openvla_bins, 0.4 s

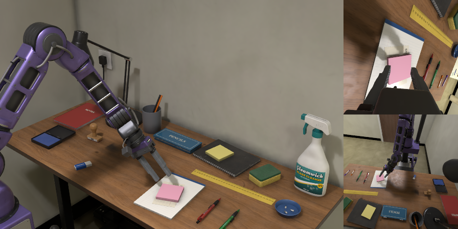R -33 200 1490, 56 79 23, 76 -39 -53, 43. Camera 912, -2 -89 -45

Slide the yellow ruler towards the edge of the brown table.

179 110 148 157 126 171 255
